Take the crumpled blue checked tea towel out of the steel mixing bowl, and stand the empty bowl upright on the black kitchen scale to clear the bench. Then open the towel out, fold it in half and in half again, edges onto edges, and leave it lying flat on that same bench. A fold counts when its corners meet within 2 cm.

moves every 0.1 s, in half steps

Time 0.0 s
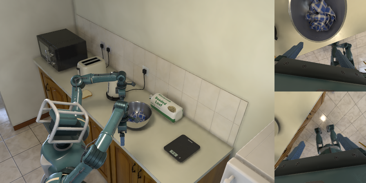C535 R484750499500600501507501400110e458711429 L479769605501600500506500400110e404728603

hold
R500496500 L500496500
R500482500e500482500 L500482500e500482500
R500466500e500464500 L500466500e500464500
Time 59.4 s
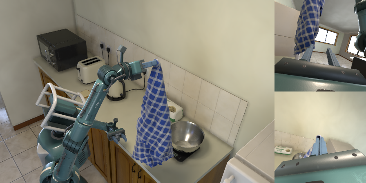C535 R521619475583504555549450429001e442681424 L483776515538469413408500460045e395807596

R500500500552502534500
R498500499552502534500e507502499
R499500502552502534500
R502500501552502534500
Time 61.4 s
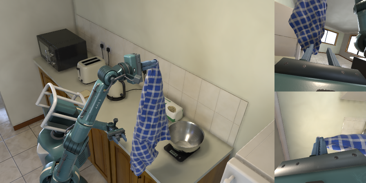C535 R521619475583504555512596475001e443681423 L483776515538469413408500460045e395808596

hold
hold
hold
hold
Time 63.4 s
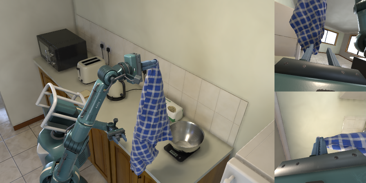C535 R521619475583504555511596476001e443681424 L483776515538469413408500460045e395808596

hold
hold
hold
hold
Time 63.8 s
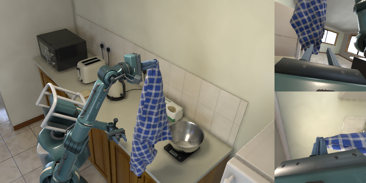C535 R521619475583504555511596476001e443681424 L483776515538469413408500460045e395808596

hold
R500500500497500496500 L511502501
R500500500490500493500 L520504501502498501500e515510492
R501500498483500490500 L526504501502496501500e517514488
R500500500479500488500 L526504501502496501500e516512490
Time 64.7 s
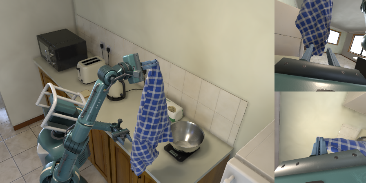C535 R521619475583504555527584453001e443682423 L492778516542471414410500456045e402811593

R500500500466498477500 L523506502502496501500
R500498500466498477500 L521504501502496501500
R500500500465500476500
R498500499465500476500 L504500500
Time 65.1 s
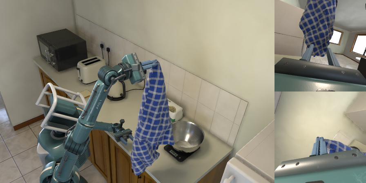C535 R521619475583503555540565435001e444682423 L496779516545472415411500453045e405811593

R498498499466498479500e495498506
R500498500466498479500
R499498502468498478500
R499500502470498479500
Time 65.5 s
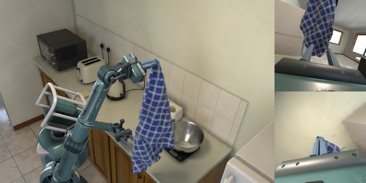C535 R521619475583504555549540423001e443681423 L496779516545472415412500453045e405811593

R501500498475498483500
R500500500477500487500
R500500500481500489500
R499500502485500489500
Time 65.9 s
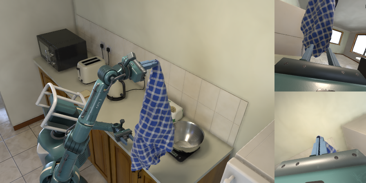C535 R521619475583504555553522418001e444682424 L496779516545472415412500453045e405811593

hold
hold
hold
hold
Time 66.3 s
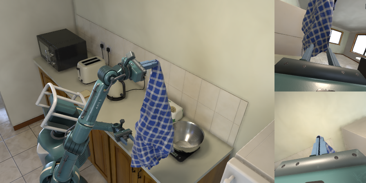C535 R521619475583503555554518417001e444682422 L496779516545472415411500453045e405811593

hold
hold
hold
hold
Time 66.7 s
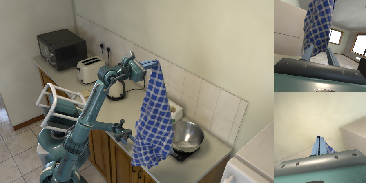C535 R521619475583503555554518417001e444682422 L496779516545472415411500453045e405811593

hold
hold
hold
hold
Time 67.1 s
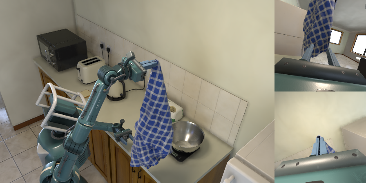C535 R521619475583503555554518417001e444682422 L496779516545472415411500453045e405811593

hold
hold
hold
hold
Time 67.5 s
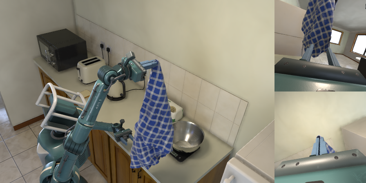C535 R521619475583503555554518417001e444682422 L496779516545472415411500453045e405811593

hold
hold
hold
hold
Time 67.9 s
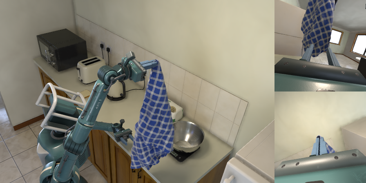C535 R521619475583503555554518417001e444682422 L496779516545472415411500453045e405811593

hold
hold
hold
hold
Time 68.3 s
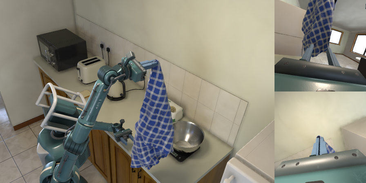C535 R521619475583503555554518417001e444682422 L496779516545472415411500453045e405811593

hold
hold
hold
hold
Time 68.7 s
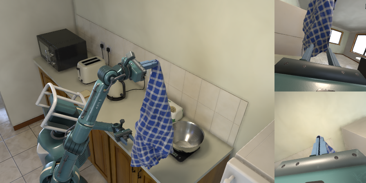C535 R521619475583503555554518417001e444682422 L496779516545472415411500453045e405811593

hold
hold
hold
hold
hold
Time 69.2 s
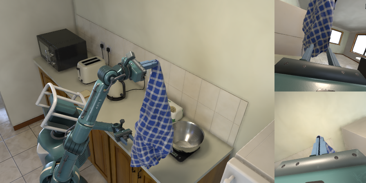C535 R521619475583503555554518417001e444682422 L496779516545472415411500453045e405811593

hold
hold
hold
hold
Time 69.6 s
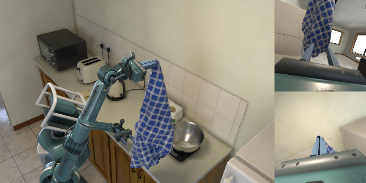C535 R521619475583503555554518417001e444682422 L496779516545472415411500453045e405811593

hold
hold
hold
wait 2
R500500500506500505500
